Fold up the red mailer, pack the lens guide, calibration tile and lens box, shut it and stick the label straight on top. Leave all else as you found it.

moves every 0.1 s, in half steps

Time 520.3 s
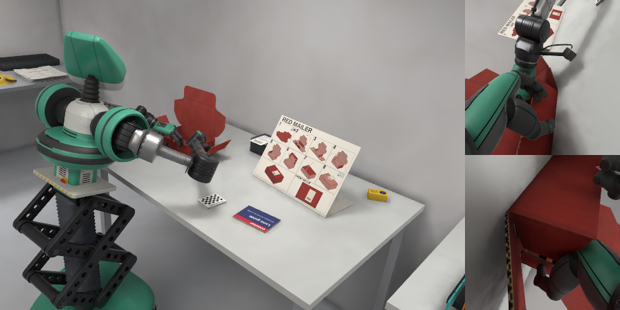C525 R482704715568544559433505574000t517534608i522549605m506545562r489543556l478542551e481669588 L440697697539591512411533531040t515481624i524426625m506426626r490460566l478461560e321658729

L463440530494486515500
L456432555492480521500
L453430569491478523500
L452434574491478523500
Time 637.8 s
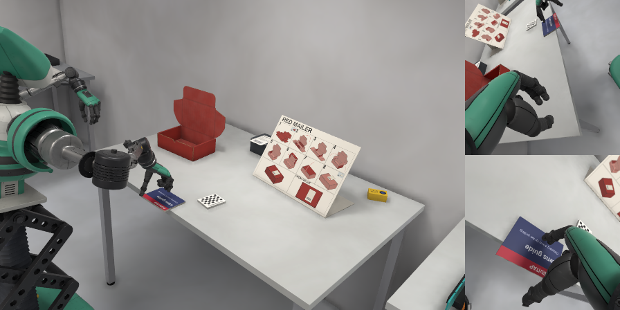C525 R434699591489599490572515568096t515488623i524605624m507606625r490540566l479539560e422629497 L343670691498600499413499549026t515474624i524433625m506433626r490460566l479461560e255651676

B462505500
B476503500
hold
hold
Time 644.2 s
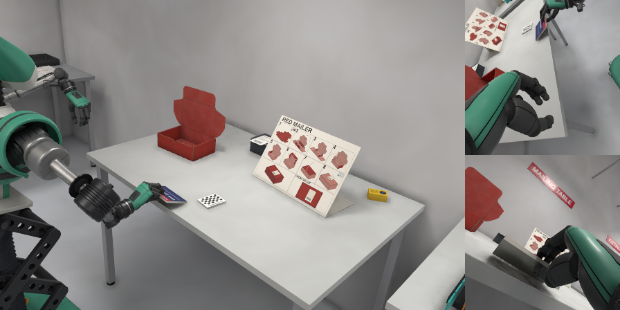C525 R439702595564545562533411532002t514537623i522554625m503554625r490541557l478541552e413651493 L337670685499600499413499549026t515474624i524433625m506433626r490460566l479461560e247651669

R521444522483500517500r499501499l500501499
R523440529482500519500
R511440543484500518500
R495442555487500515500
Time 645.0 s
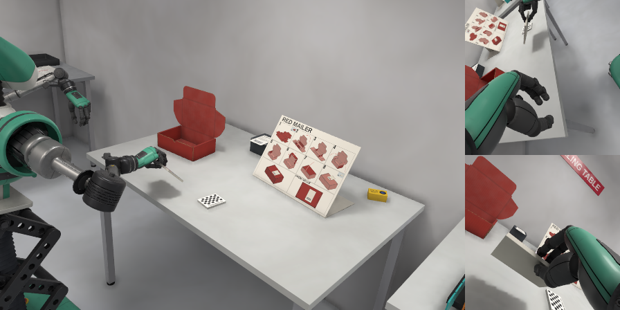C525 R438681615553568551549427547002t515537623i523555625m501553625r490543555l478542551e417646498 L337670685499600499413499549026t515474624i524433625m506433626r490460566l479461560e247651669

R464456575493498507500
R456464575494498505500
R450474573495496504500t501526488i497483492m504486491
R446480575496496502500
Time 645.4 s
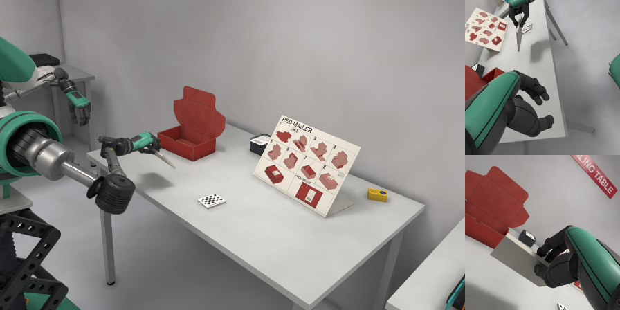C525 R428674633548573548551432552002t515537623i523554625m503554625r490543555l478542551e420657513 L337670685499600499413499549026t515474624i524433625m506433626r490460566l479461560e247651669

R444484575498496503500
R444484575498494503500m501486492e493534596
R445484574498494503500e489524593
R443482572498496503500e484520594
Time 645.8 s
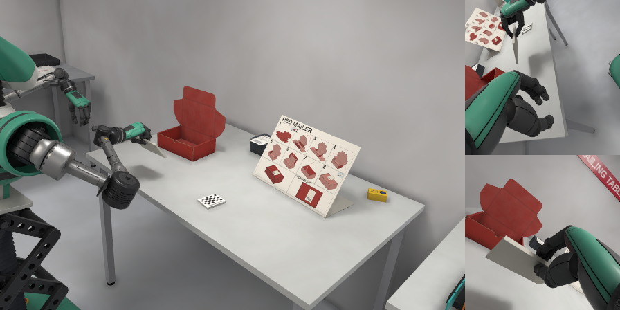C525 R416671649545576548552435555002t515537623i524554625m507554625r490543555l478542551e419665533 L337670685499600499413499549026t515474624i524433625m506433626r490460566l479461560e247651669

R442482574498496503500m498487493e478516595
R444482575496494502500e475510593
R444484575496494502500e471504588
R444484571498496503500e469500584
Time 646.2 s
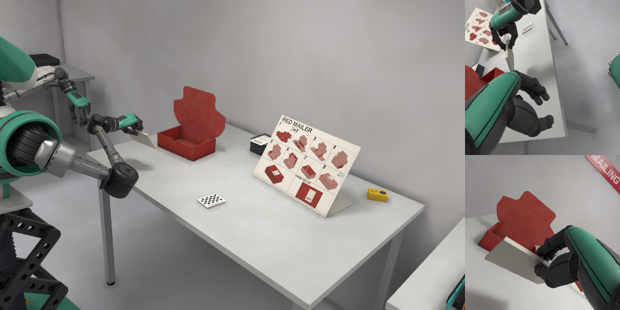C525 R404668665542578547551437559002t514537623i524554625m506555625r490543555l478542551e414668553 L337670685499600499413499549026t515474624i524433625m506433626r490460566l479461560e247651669

R455486556499496502500
R469490539499496502500t503526489m499485492
R486492519
R495496506
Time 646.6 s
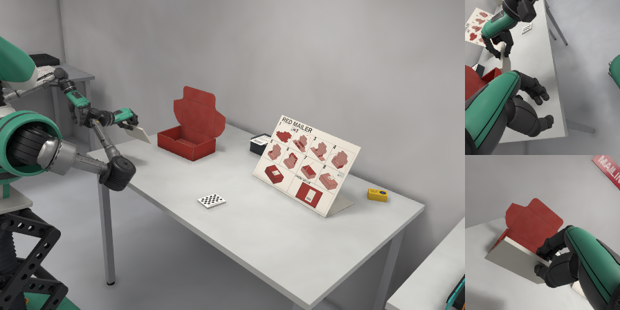C525 R399666672540579547551439560002t514537623i524554625m506555625r490543555l478542551e409667564 L337670685499600499413499549026t515474624i524433625m506433626r490460566l479461560e247651669

hold
hold
hold
B502500500
B507499500
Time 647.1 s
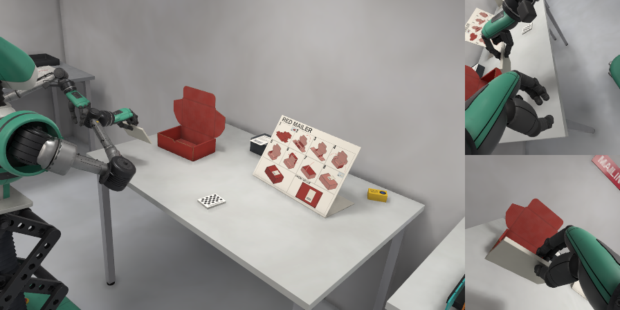C525 R399666673540579547550438560002t514537623i524554625m506555625r490543555l478542551e410667564 L337669685499600499413499549026t515474624i524433625m506433626r490460566l479461560e247651669

B512498500
B516498500
B520498500
B525497500
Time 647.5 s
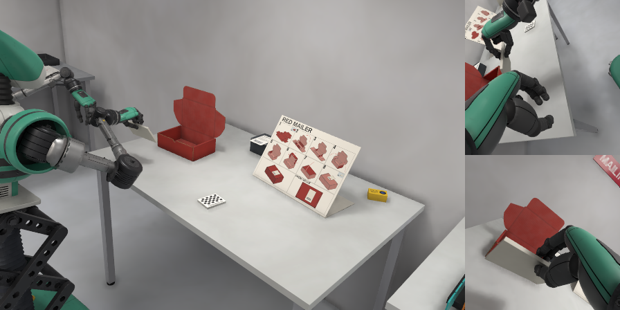C525 R404666677540579547551438560002t514537623i524554625m506555625r490543555l478542551e414667569 L341670689499600499413499549026t515474624i524433625m506433626r490460566l479461560e252651673

B529496500
B532496500
B535496500
B538496500
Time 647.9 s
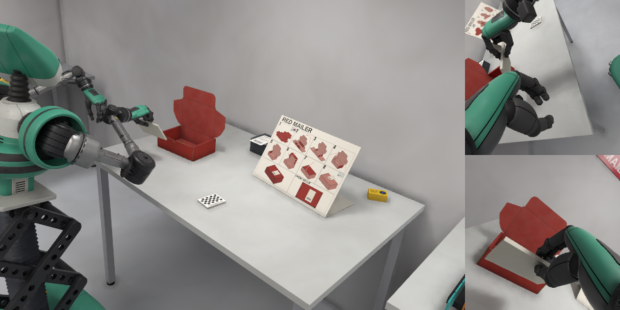C525 R415666688540579547551438560002t514537623i524554625m506555625r490543555l478542551e424667578 L353669700499600499413499549026t515474624i524433625m506433626r490460566l479461560e261651683

Rt504526489m499485491 B540495500
B540495500
B541495500
R500498497t504526488m496487493 B541495500
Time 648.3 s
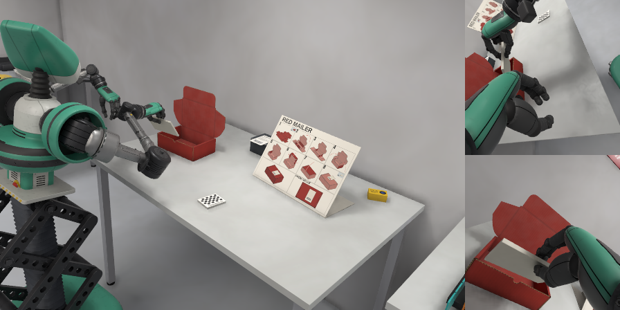C525 R427666700540579547551438560002t515537624i523553625m509554625r490543555l478542551e436667590 L365669712499600499413499549026t515474624i524433625m506433626r490460566l479461560e273651695

B541495500
B539495500
Rm498486492 B538496500
B535496500
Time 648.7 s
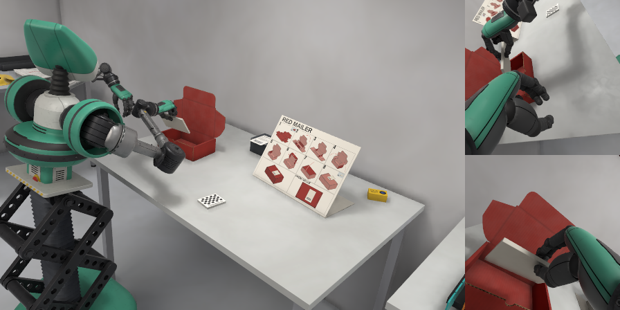C525 R439666711540579547551438560002t515537623i523553625m509554625r490543555l478542551e448667601 L377670723499600499413499549026t515474624i524433625m506433626r490460566l479461560e285651706

B532496500
B529496500
B525497500
B521498500
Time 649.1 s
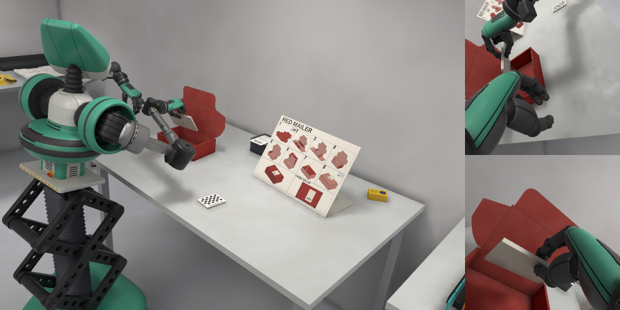C525 R448666719540579547551438560002t515537623i524553625m509554625r490543555l478542551e457667610 L386670731499600499413499549026t515474624i524433625m506433626r490460566l479461560e295651715

B516498500
Rt505527488i497485493 B512498500
B507499500
hold
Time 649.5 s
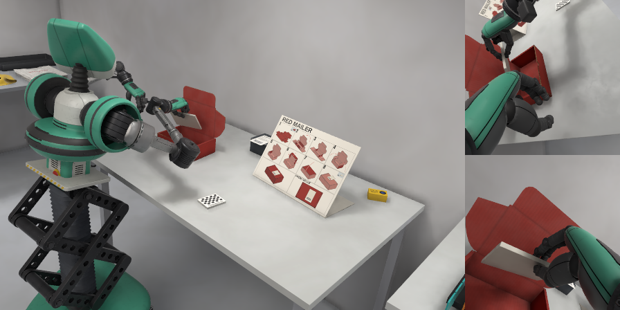C525 R451666722540579547551438560002t515536624i528551624m510555625r490543555l478542551e461667613 L389670734499600499413499549026t515474624i524433625m506433626r490460566l479461560e298651719

Ri492487494m495484491
hold
Rt507527488
hold
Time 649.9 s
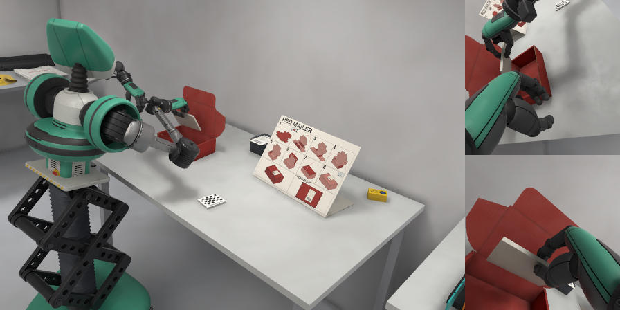C525 R451666722540579547551438560002t516536624i522553625m509554625r490543555l478542551e461667614 L388670734499600499413499549026t515474624i524433625m506433626r490460566l479461560e298651719

hold
hold
hold
R503510502
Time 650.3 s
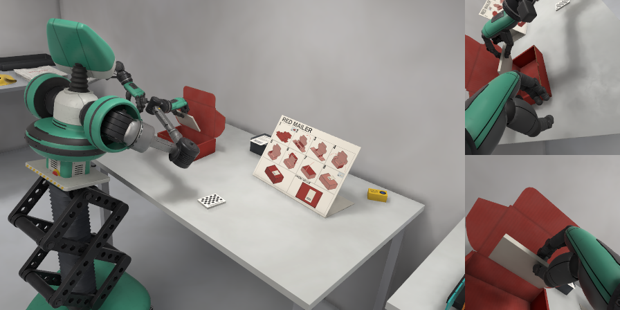C525 R451666722540579547550438560002t517536624i522553625m509553625r490543555l478542551e461667614 L388670734499600499413499549026t515474624i524433625m506433626r490460566l479461560e298651719

R510524507498498499500
R517542510498494499500
R522554514498494496500
R521558515500494497500
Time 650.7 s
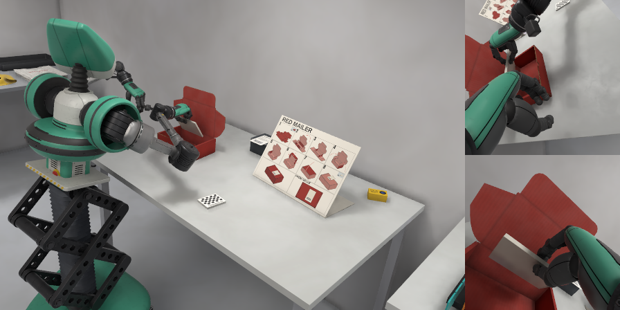C525 R454676725540579547547438563002t517536624i522554625m509553625r490543555l478542551e461669611 L388670734499600499413499549026t515474624i524433625m506433626r490460566l479461560e298651719

R518554516498496499500e499508492
R515550513e498506496
R512546514t504527487i499486493
R509540511
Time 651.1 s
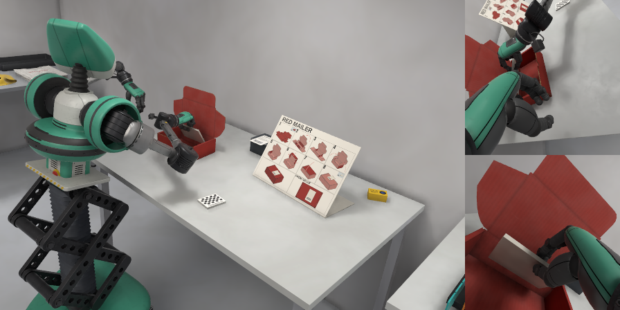C525 R457685727539579547547439564002t517536624i523553625m509553625r490543555l478542551e460671610 L388670734499600499413499549026t515474624i524433625m506433626r490460566l479461560e298651719

R509532509
R505524506
R502520504i495487495
R500514503
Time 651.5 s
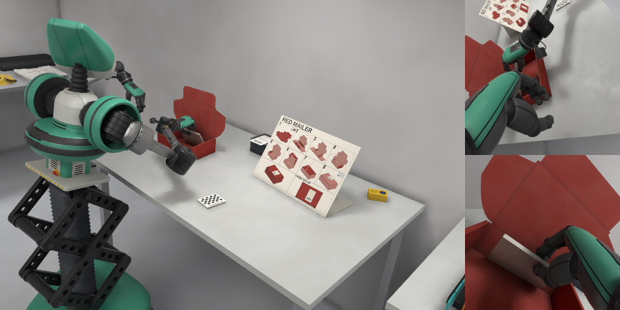C525 R459692729539579547547439564002t517536623i524554625m509553625r490543555l478542551e459673610 L388670734499600499413499549026t515474624i524433625m506433626r490460566l479461560e298651719

R502510501
hold
hold
R499500502t502521492i498489495m496488493
R498496503t501507498i499496499m498496498
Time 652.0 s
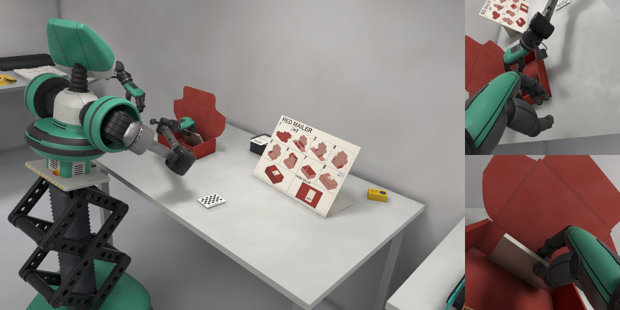C525 R459692729539579547546439564002t517536623i523554626m508553625r490543555l478542551e458673610 L388670734499600499413499549026t515474624i524433625m506433626r490460566l479461560e298651719

R498496503499500502500t500499500i500501500m501500500
R499498502498502503500t501499500i500501500m503501500
R498500499498502503500t500499500i500502500m501502500
R498504496499502504500t500499500i500503500m501503500
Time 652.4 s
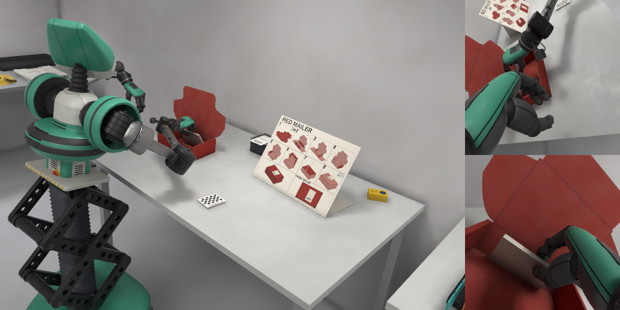C525 R458692730538580546548440564007t517534624i523556626m509555625r490543555l478542551e458673611 L388670734499600499413499549026t515474624i524433625m506433626r490460566l479461560e298651719

R497508493496504505500t500495500i500508500m500507500r500499501l500499501
R496510492494504508500t499489500i500511500m500512500r500499502l501498504
R495512494491502509500t499483500i500512500m499515500r500500505l500499503
R496514495490502510500t499478500i500515500m500516500r500499504l501498505
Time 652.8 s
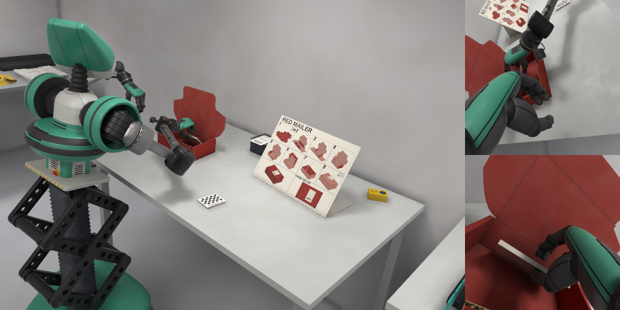C525 R457695728535584542552445565030t516523624i523567626m509567625r490542558l478541554e457674611 L388670734499600499413499549026t515474624i524433625m506433626r490460566l479461560e298651719

R496516495487504511500t499475498i500519499m498518500r500499507l500500503e501494508
R495516496486504512500t499473497i500520500m498519500l500500503
R498516499485502514500t499475496i500518500m498517500r500499504l500500502
R500520500482500514500t500483497
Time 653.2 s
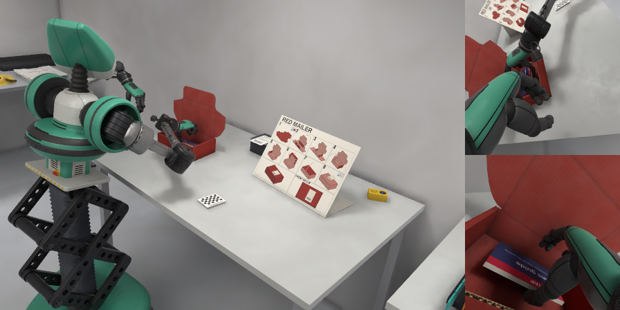C525 R456699727528590533558457569086t515490622i523591626m507590625r490540565l478540558e457673613 L388670734499600499413499549026t515474624i524433625m506433626r490460566l479461560e298651719

R501522498483500513500t500497500l501500501
R501522498485500511500t500511503l501500501
R500520500486500512500t500514504
R500520503486500512500t500511502l500499501
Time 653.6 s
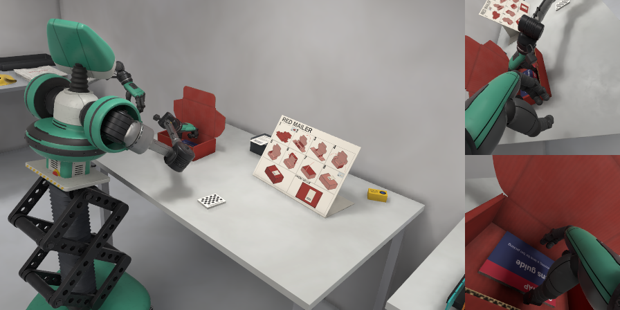C525 R456703727520595523561469573090t515490623i523595626m507595625r490540566l479540559e456672616 L388670734499600499413499549026t515474624i524433625m506433626r490460566l479461560e298651719

R500518503487500511500
R500514503491500509500
R502510501494500505500
R503510500
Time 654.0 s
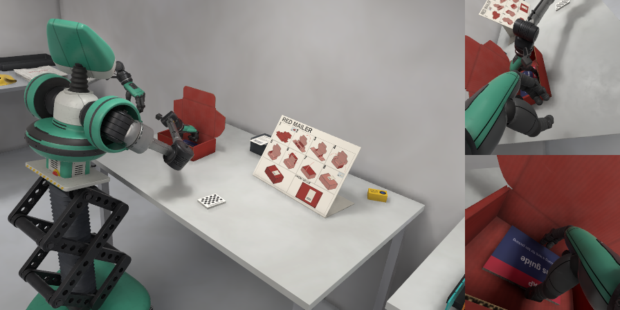C525 R456707727513598515563480575083t515497624i523595626m507595625r490540566l478539559e455672618 L388670734499600499413499549026t515474624i524433625m506433626r490460566l479461560e298651719

R501508498496500502500
R497504498
R496500495499500502500t501501501
R495500494
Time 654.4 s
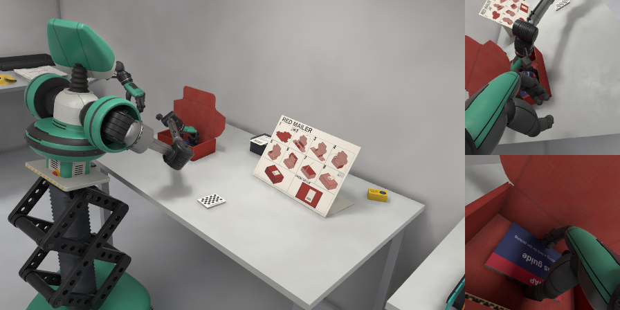C525 R456708726512598513564482575081t515499624i523595626m507595625r490540566l478539559e455672618 L388670734499600499413499549026t515474624i524433625m506433626r490460566l479461560e298651719

R495500494
R496500495
R498500496
hold
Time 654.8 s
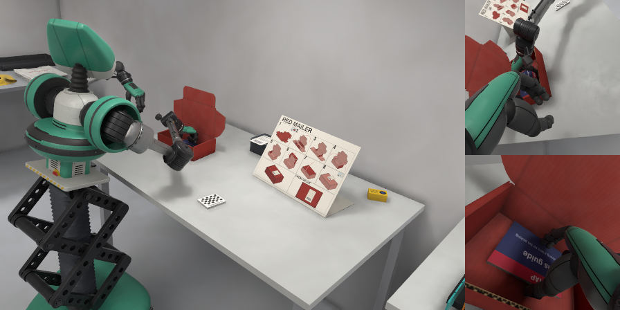C525 R455708725511598513564482575080t516500625i523595626m507595625r490540566l478539559e455672617 L388670734499600499413499549026t515474624i524433625m506433626r490460566l479461560e298651719

Rt500498499
hold
R500498500t500494499i500504500m500504500
R500492500t499491499i500506500m500506500
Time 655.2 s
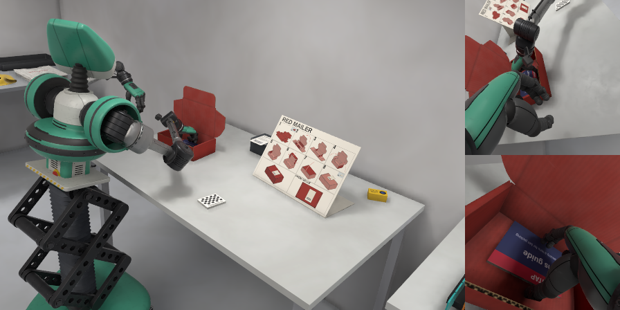C525 R455708725511598513564483575087t515496624i523598626m507597625r490540566l478539559e455672617 L388670734499600499413499549026t515474624i524433625m506433626r490460566l479461560e298651719

R502482501t499491499
R502468501499500502500t500497500e507482507
R502454501495498504500t500501501
R504436498490496507500
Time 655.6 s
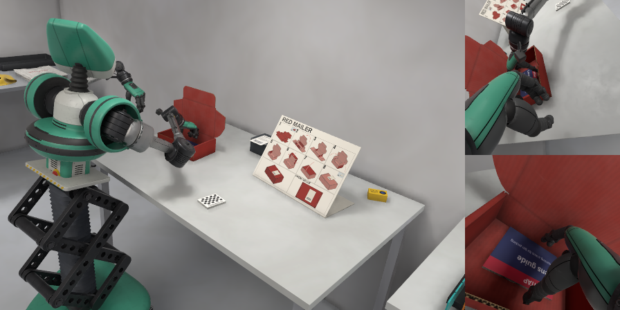C525 R455700725509599511563485576096t515491624i523601626m507601625r490540566l478539559e456669619 L388669734499600499413499549026t515474624i524433625m506433626r490460566l479461560e298651719

R503424492487494511500
R509414477489488509500t500501500
R516418460491480506500
R525444431493474503500
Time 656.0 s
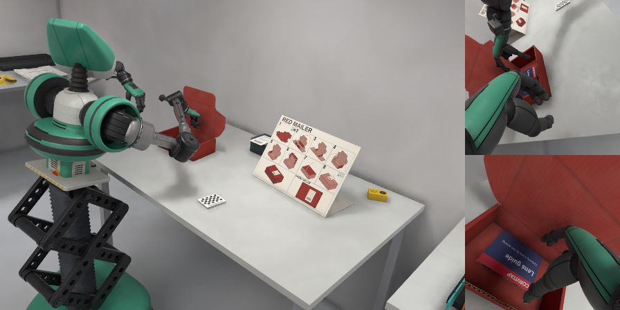C525 R457684719503600505555494583095t515492624i523601626m507601625r490540566l478539559e461663618 L388670734499600499413499549026t515474624i524433625m506433626r490460566l479461560e298651719

R530472411496470502500e553494413
R533492396497468500500
R534496391499468502500
R532498390497468500500
